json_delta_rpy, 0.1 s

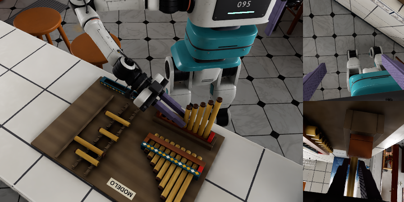R 441 -258 981, 60 68 -42, -75 66 0, 23. L 289 98 1200, 0 0 -100, 0 -100 0, 128. Base. Camera 894 -470 1668, -62 14 -77, 17 98 4

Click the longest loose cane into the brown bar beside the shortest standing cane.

{"right": {"position": {"x": -4.3, "y": -8.0, "z": 4.5}}}
